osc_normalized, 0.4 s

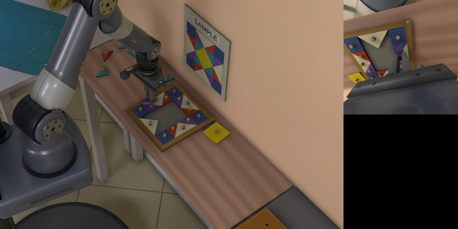R 453 153 64, 1 0 -100, -29 96 0, 9. Base. Camera -40 -1082 1496, 28 59 -76, 90 -43 -1

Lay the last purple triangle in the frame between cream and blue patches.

[-0.048, -0.358, -0.019, -0.003, 0.000, 0.435, 0.99, 0.000, 0.000, 0.000]
